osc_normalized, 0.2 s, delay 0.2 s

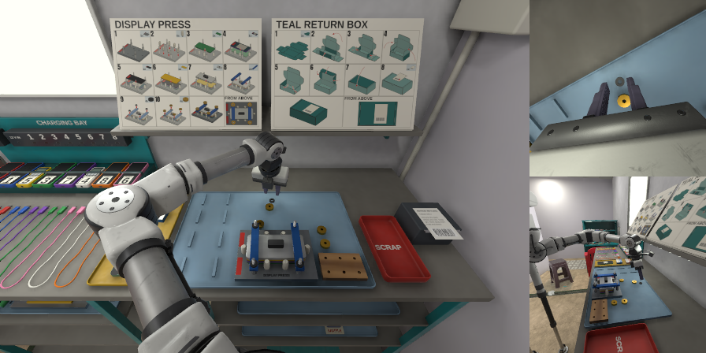R 822 -25 56, 27 -7 -96, -26 -97 0, 32. Base. Head 0 38. Camera 256 0 563, 79 0 -62, 0 -100 0

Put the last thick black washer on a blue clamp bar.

[0.003, -0.003, -0.093, -0.007, 0.001, 0.000, 0.42, 0.000, 0.000, 0.000, 0.000, 0.000]
